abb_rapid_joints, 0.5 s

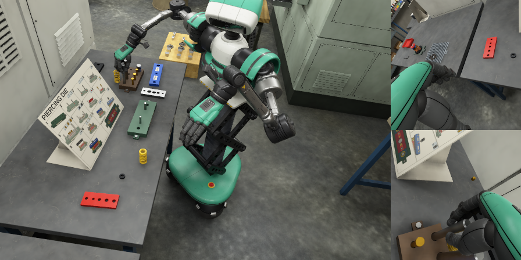R joints 100 109 -100 131 -112 51 -152, 394 -393 969, 3 0 -100, 100 1 3, 8, tips 15 36 124, 24 59 126, 6 59 125, -10 40 58, -21 40 53. L joints 70 59 -23 105 65 -104 25, 500 338 1189, 0 0 -100, -100 0 0, 96, tips 15 12 123, 21 -106 124, 4 -106 125, -13 -107 122, -28 -104 102. Torso joints 274. Base. Camera 964 806 1849, -50 -51 -70, -78 61 11
T_ROB_R: MoveAbsJ [100.2,108.9,-100.2,130.9,-111.7,51.5,-152.1], vmax, fine, tool0;
T_ROB_R: g_MoveTo 8.0;
T_ROB_R: Set_thumb [15.4,35.6,124.3];
T_ROB_R: Set_index [24.1,58.6,125.5];
T_ROB_R: Set_middle [6.3,58.5,125.5];
T_ROB_R: Set_ring [-9.6,39.9,58.2];
T_ROB_R: Set_little [-21.1,39.6,52.8];
T_ROB_L: MoveAbsJ [69.6,58.8,-22.6,104.6,65.0,-104.0,25.1], vmax, fine, tool0;
T_ROB_L: g_MoveTo 96.0;
T_ROB_L: Set_thumb [15.1,12.0,123.1];
T_ROB_L: Set_index [21.1,-105.7,124.2];
T_ROB_L: Set_middle [4.0,-106.2,125.3];
T_ROB_L: Set_ring [-12.5,-106.9,121.5];
T_ROB_L: Set_little [-28.1,-104.4,102.2];
Set_torso [273.5];
Set_base [0.0,0.0,0.0];

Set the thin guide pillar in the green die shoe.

T_ROB_R: MoveAbsJ [102.9,107.1,-91.0,131.9,-104.4,61.0,-152.2], vmax, fine, tool0;
T_ROB_R: g_MoveTo 0.0;
T_ROB_R: Set_thumb [16.3,47.6,120.4];
T_ROB_R: Set_index [22.7,52.1,123.5];
T_ROB_R: Set_middle [5.6,52.1,122.5];
T_ROB_R: Set_ring [-10.5,41.6,56.1];
T_ROB_R: Set_little [-21.3,41.3,50.7];
T_ROB_L: MoveAbsJ [69.5,58.9,-22.5,104.6,65.0,-104.0,25.1], vmax, fine, tool0;
Set_base [0.1,-0.3,0.0];
